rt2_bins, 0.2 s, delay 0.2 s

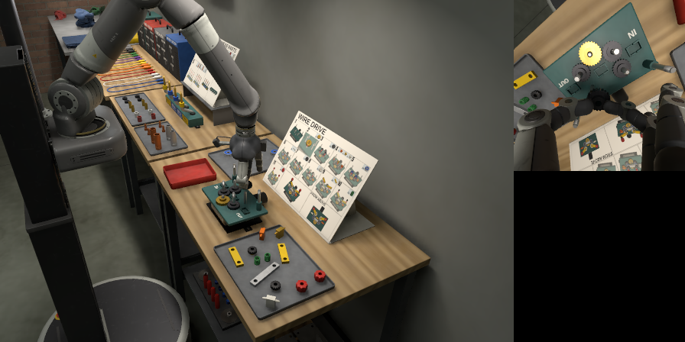R 491 -221 138, 1 2 -100, 60 80 2, 15, tips 0 -21 158, 30 108 171, 0 17 160, -30 96 176. Base. Camera -6 -1231 863, 40 75 -52, 89 -47 1

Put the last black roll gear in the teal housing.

0 128 128 128 128 128 128 254 128 128 128 128 128 128 128 128 128 128 128 128 128 128 128
